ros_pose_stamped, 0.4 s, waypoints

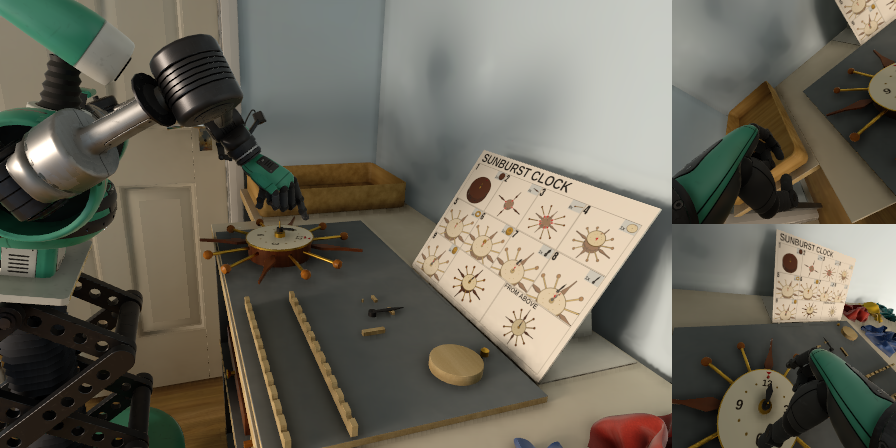R 488 -12 125, 14 25 -96, 75 -65 -6, 70, tips 15 -12 123, 16 103 125, 7 43 74, -10 41 66, -21 40 59. L 428 294 167, 0 0 -100, -100 -1 0, 12, tips 17 -27 106, 18 -64 107, 6 -43 73, -10 -40 65, -21 -39 58. Base. Camera 291 -984 457, 30 89 -34, 95 -30 3
right_pose: {position: {x: 0.4879, y: -0.0117, z: 0.1254}, orientation: {x: -0.902, y: -0.407, z: -0.116, w: 0.087}}
right_gripper: {position: 0.0703}
right_thumb: {thumb_x: 0.0154, thumb_y: -0.0121, thumb_z: 0.1231}
right_index: {index_x: 0.0156, index_y: 0.1030, index_z: 0.1246}
right_middle: {middle_x: 0.0066, middle_y: 0.0434, middle_z: 0.0742}
right_ring: {ring_x: -0.0096, ring_y: 0.0408, ring_z: 0.0660}
right_little: {little_x: -0.0211, little_y: 0.0396, little_z: 0.0589}
left_pose: {position: {x: 0.4278, y: 0.2936, z: 0.1666}, orientation: {x: 0.712, y: -0.702, z: 0.000, w: 0.001}}
left_gripper: {position: 0.0117}
left_thumb: {thumb_x: 0.0168, thumb_y: -0.0270, thumb_z: 0.1057}
left_index: {index_x: 0.0178, index_y: -0.0639, index_z: 0.1067}
left_middle: {middle_x: 0.0063, middle_y: -0.0434, middle_z: 0.0732}
left_ring: {ring_x: -0.0101, ring_y: -0.0401, ring_z: 0.0648}
left_little: {little_x: -0.0212, little_y: -0.0394, little_z: 0.0585}
base: {forward: 0.0000, left: 0.0000, turn_left: 0.000}

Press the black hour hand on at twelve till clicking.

right_pose: {position: {x: 0.4952, y: -0.0233, z: 0.1254}, orientation: {x: -0.767, y: -0.594, z: -0.180, w: 0.164}}
right_gripper: {position: 0.0707}
right_thumb: {thumb_x: 0.0153, thumb_y: -0.0123, thumb_z: 0.1231}
right_index: {index_x: 0.0156, index_y: 0.1059, index_z: 0.1235}
right_middle: {middle_x: 0.0066, middle_y: 0.0434, middle_z: 0.0743}
right_ring: {ring_x: -0.0096, ring_y: 0.0398, ring_z: 0.0660}
right_little: {little_x: -0.0212, little_y: 0.0395, little_z: 0.0598}
left_pose: {position: {x: 0.4565, y: 0.2282, z: 0.1567}, orientation: {x: 0.755, y: -0.653, z: 0.038, w: 0.028}}
left_gripper: {position: 0.0131}
left_thumb: {thumb_x: 0.0168, thumb_y: -0.0270, thumb_z: 0.1067}
left_index: {index_x: 0.0168, index_y: -0.0669, index_z: 0.1077}
left_middle: {middle_x: 0.0063, middle_y: -0.0434, middle_z: 0.0742}
left_ring: {ring_x: -0.0101, ring_y: -0.0401, ring_z: 0.0658}
left_little: {little_x: -0.0212, little_y: -0.0394, little_z: 0.0595}
base: {forward: 0.0000, left: 0.0001, turn_left: 0.000}
